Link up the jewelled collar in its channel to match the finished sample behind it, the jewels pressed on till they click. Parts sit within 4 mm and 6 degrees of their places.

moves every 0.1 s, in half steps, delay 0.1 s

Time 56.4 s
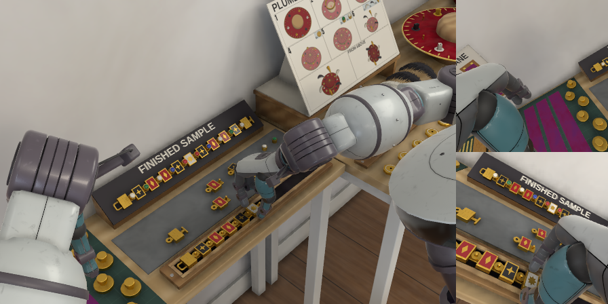C540 R505720461493600494432500574017t521532653i523584655m509555579e627680504 L431654380500600500573500432119t522514652i530370654m506370654e437656263

Ri500501500m500499505
R500494500m500499508
R500486500m500498509
R498474508500498500500m500500508
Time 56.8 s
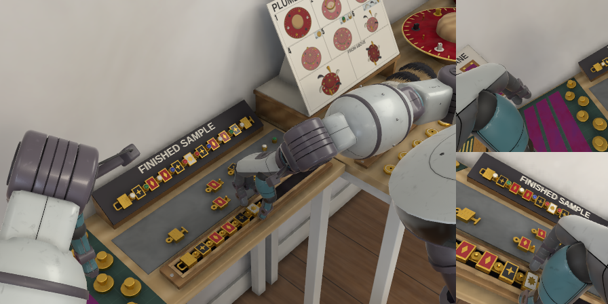C540 R505719461493600494432500574020t521529653i523586655m509554585e627680504 L431654380500600500573500432119t522514652i530370654m506370654e437656263

R497464520500496500500i500501500m500501506
R491464543500492500500m500500503e520474501
R483474572500488500500m500501502e531476500
R478486598499484502500
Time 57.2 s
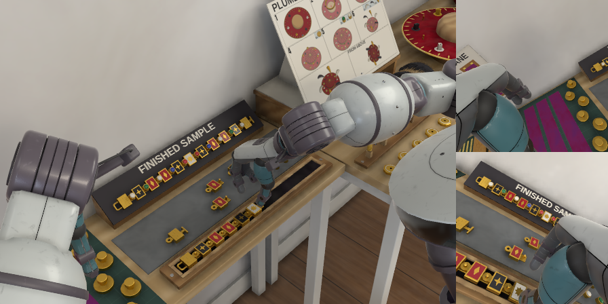C540 R504713467493600494429500571021t521529653i523587655m509554592e628676504 L431654380500600500573500432119t522514652i530370654m506370654e437656263

R476498612499482502500
R474504615499482502500
R475512609499484502500
R480518590499486502500
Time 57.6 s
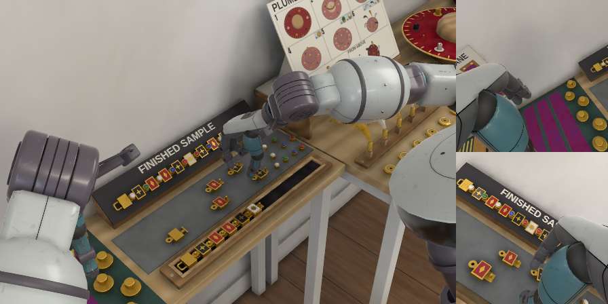C540 R498712489494600492421500562021t521529653i523588655m509555593e634674504 L431654380500600500573500432119t522514652i530370654m506370654e437655263

R488522561499490502500
R491518533
R496510514
hold
